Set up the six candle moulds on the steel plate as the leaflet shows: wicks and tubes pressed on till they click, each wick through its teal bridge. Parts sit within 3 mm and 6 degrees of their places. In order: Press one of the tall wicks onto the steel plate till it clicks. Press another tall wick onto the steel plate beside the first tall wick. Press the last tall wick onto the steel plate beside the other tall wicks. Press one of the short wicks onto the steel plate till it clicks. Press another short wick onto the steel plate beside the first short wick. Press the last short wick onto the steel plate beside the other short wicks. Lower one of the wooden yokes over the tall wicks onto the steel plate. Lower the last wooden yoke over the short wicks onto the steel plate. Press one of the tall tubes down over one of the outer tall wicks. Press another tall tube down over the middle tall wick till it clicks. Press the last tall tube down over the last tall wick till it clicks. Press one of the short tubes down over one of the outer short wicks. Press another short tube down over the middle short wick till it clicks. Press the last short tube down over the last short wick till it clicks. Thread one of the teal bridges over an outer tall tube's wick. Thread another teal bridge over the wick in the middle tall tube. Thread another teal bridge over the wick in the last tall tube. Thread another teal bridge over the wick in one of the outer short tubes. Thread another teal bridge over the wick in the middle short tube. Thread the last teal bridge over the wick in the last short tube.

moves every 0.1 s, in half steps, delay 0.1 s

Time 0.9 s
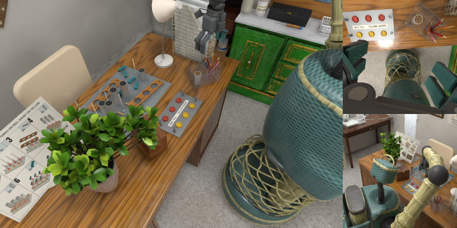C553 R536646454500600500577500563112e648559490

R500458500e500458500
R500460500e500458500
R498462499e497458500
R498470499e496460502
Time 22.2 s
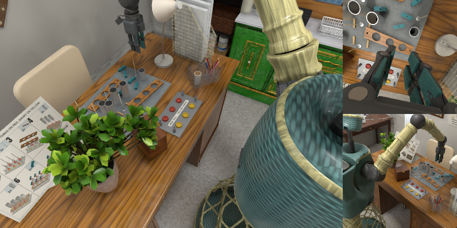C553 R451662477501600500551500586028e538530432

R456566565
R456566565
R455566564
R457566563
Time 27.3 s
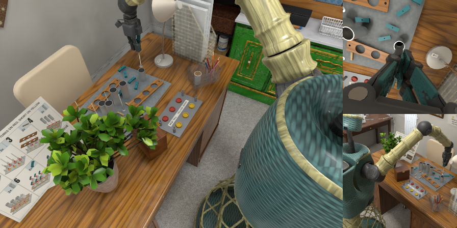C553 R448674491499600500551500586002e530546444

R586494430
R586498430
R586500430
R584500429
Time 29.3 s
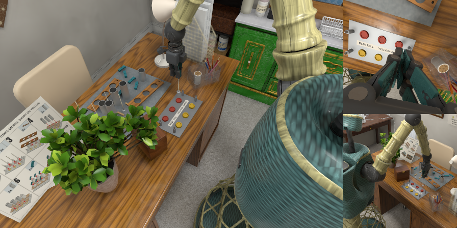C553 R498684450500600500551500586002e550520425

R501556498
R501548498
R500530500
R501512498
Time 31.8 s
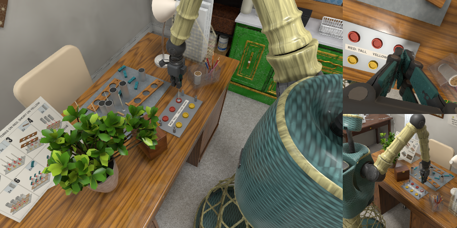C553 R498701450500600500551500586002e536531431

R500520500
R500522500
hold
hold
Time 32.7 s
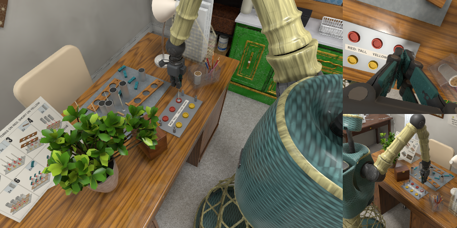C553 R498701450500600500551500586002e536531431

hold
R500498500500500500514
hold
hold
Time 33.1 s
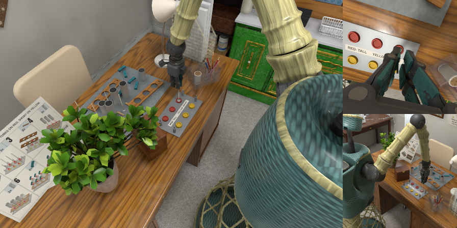C553 R498701450500600500551500586019e536531431

R501500498
R501490498
R501474498
R492460497
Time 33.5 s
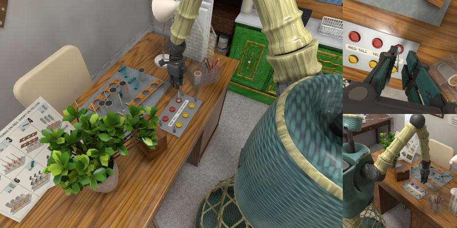C553 R498699450500600500551500586020e537530431

R479454494
R452458487
R421468481e485496480
R400480474
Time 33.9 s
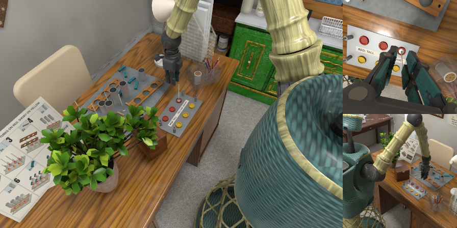C553 R491690448500600500551500586020e541525426

R396490473
R394494472499500502508
R394496472
R394500472
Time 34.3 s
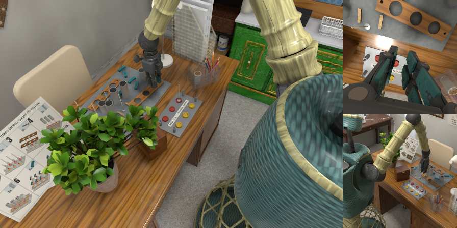C553 R468688442500600500551500586026e531528422

R390502471
R390502471
R394502472
R397502472
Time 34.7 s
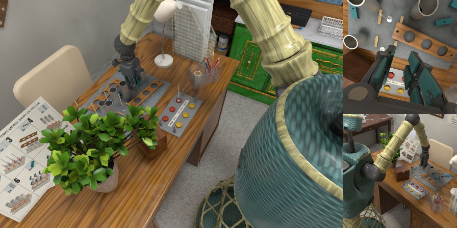C553 R445688436501600500551500586028e518535416

R396502473
R394502472502500501500
R393504471
R393504471
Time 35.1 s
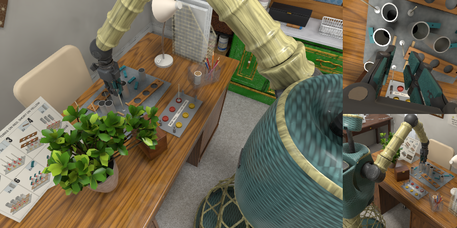C553 R422688430501600500551500586028e505544411

R395504475
R399506476e450558486
R407510475
R427510480
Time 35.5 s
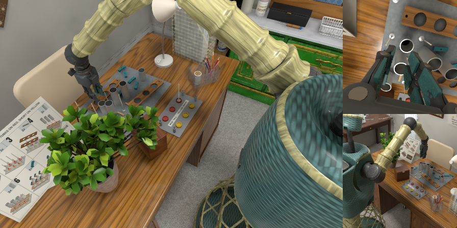C553 R399689424501600500551500586028e493556406

R452510487
R475508496
R493504499
R500500500
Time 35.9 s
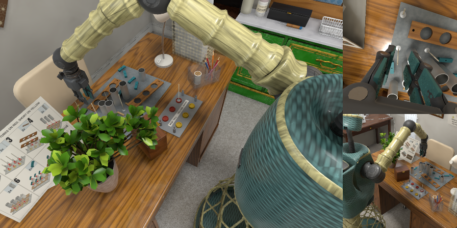C553 R390691422500600500551500586028e487565403

hold
hold
R503508500
R506518499
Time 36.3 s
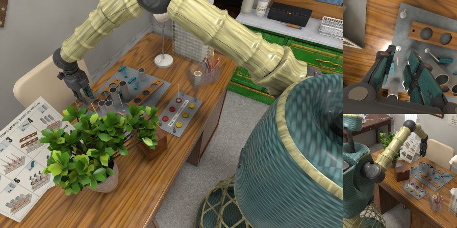C553 R390691422500600500551500586028e487565403

R507532498
R504538498
R501534498
R498524499
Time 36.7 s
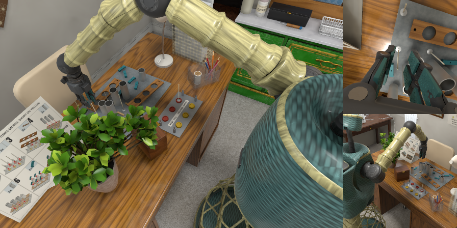C553 R391698421500600500551500586028e485568403

R500512500
hold
hold
R501498498500500500472
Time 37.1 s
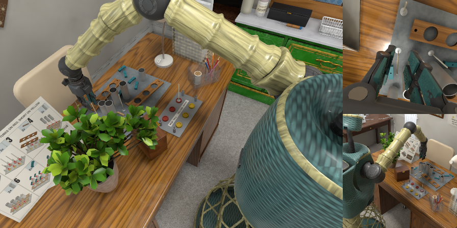C553 R391701421500600500551500586028e484570404

R500498497
hold
hold
hold
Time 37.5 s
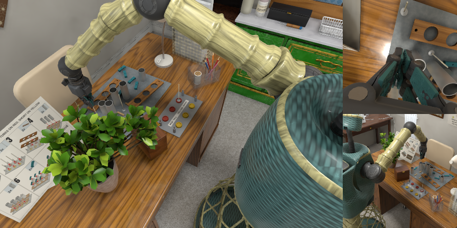C553 R391701421500600500551500586002e484570403

hold
R500484500
R501462498
R506430499
R512408502
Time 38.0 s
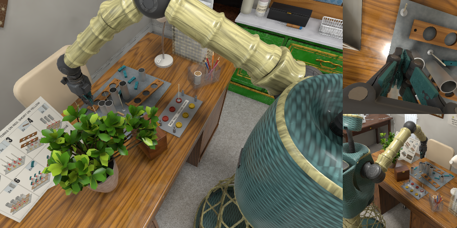C553 R391699421500600500551500586002e485567403

R523398503
R539404506
R557412509
R574426510
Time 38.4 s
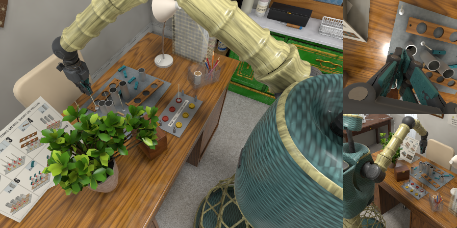C553 R396676422499600500551500586002e494552402

R590446513e573428514
R600464513
R607484513
R607500513
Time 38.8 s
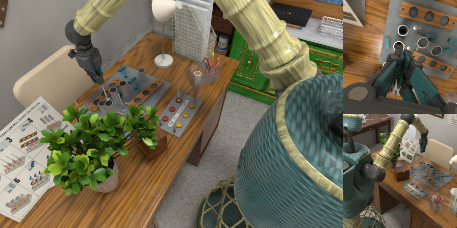C553 R414664425499600500551500586002e510536404

R608512515
R608520515
R608524515
R604526514
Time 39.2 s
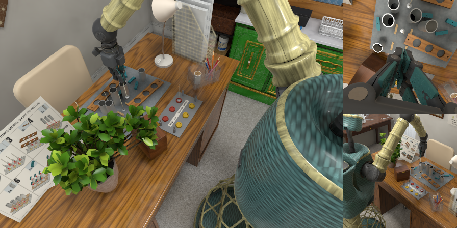C553 R438666428499600500551500586002e523526407

R604530514
R602532513
R602536513
R600538513
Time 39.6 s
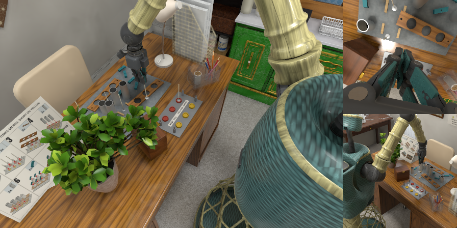C553 R458672431499600500551500586002e533521411

R597544513
R592552512
R572560509
R552564505
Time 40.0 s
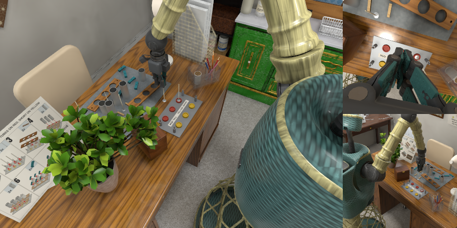C553 R482683434499600500551500586002e538521415

R527554504
R509536502
R501516498
hold
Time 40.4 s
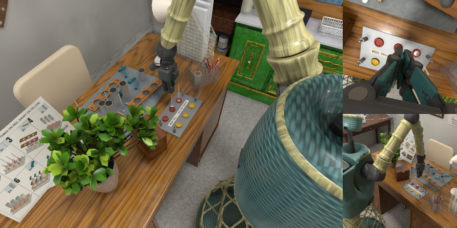C553 R489694435500600500551500586002e532526419

hold
hold
R498508499
R498516496
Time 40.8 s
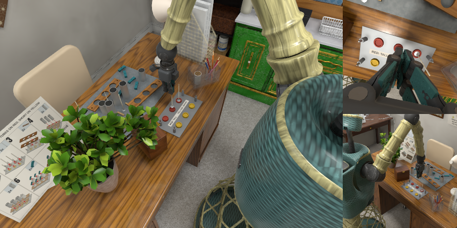C553 R489695435500600500551500586002e532526419

R500518497
R500516500
R500514500
R500512500
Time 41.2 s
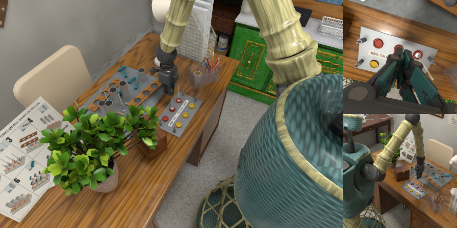C553 R489698435500600500551500586002e529528419

R500510497
R500510497
R500514500
R500520500
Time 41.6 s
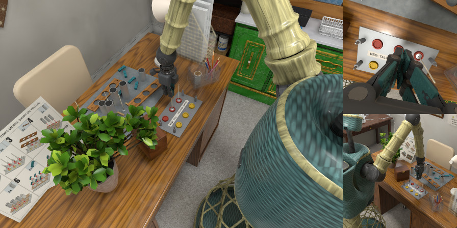C553 R488700435500600500551500586002e527530419

R500520500
R500522500
hold
hold
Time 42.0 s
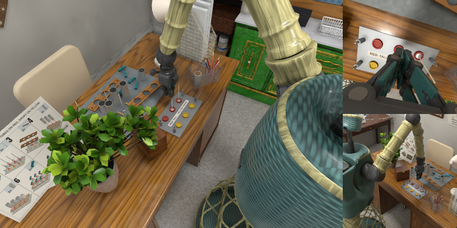C553 R488700434501600500551500586002e527530420

R500514500
R500506500
R500502500
R500498500
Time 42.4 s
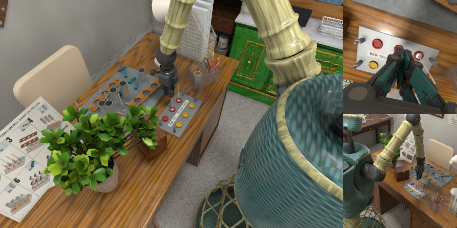C553 R489700435501600500551500586002e527530420

R498496499
R500496500
hold
hold
R500496500500500500514
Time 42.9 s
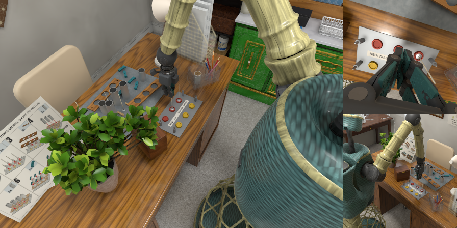C553 R489700435500600500551500586002e527530420

hold
hold
hold
R500498497
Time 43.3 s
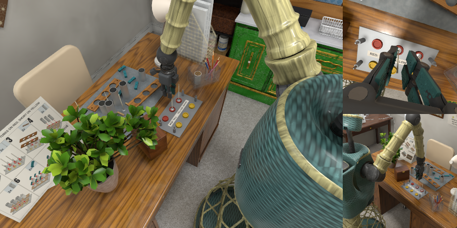C553 R489700435500600500551500586020e528530420

R500486497e515490504
R498470499500502500500e527482501
R492456501500506500500e530474491
R477452500500512500500e523476480
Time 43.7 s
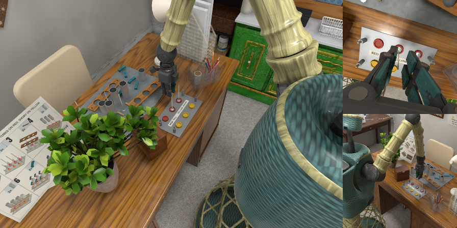C553 R488697435500600500552500586020e531527420

R457462499500522500500
R446478500500530500500
R445488502500534500500
R446492503500534500508
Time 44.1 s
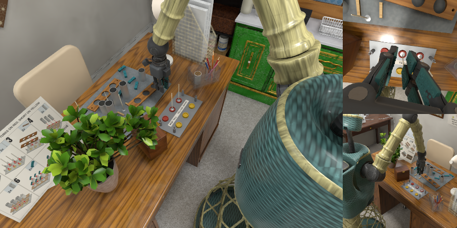C553 R479688435500600500567500574020e532524415

R448494502500534500500
R449496500500536500500
R449500500500536500500
R449500500500536500500
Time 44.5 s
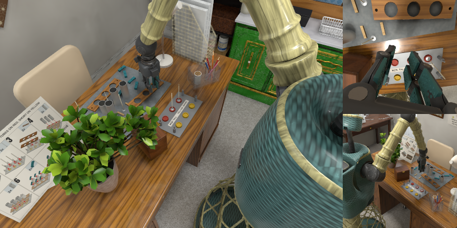C553 R468687435500600500584500554028e524526409

R452500500502534501500
R453500501502534501500
R452500503499534502500
R452502503499536502500
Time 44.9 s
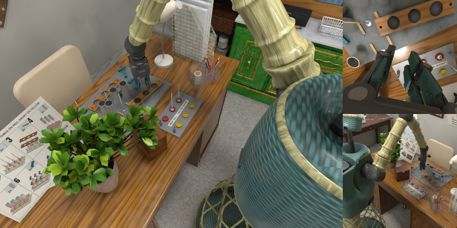C553 R457687436500600500595500530028e516530403

R452502503500536500500
R452502500500536500500
R452502500502534501500
R449502500502534501500
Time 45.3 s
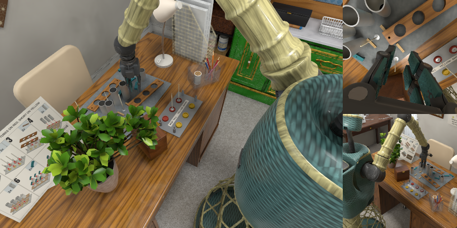C553 R446688436500600499600500503028e509535397

R446504500500534500500
R446506503500536500500
R449508503502532501500
R452508500502528501500
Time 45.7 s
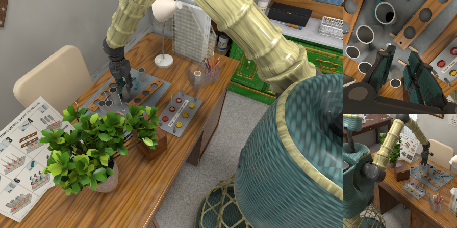C553 R436689436500600499598500479028e500541391

R463510501500520500500
R477512500500512500500
R490508500
hold
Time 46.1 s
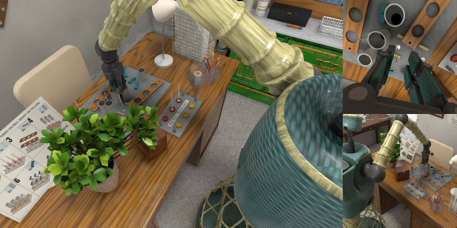C553 R427691437501600500593499464028e495547387

hold
hold
R499508502
R497518500
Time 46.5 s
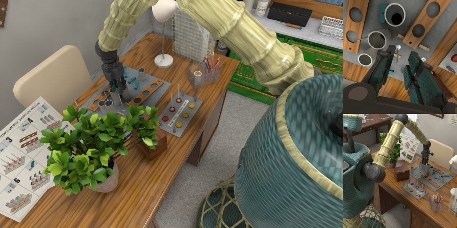C553 R427691437500600500593500464028e494547387

R499532502
R500540500
R500534500
R500522500
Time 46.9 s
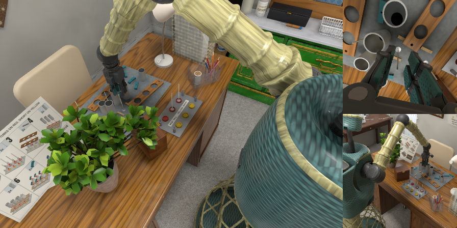C553 R427699437500600500593500464028e492551389

R500510497
R500502497
hold
R500500500500500500472
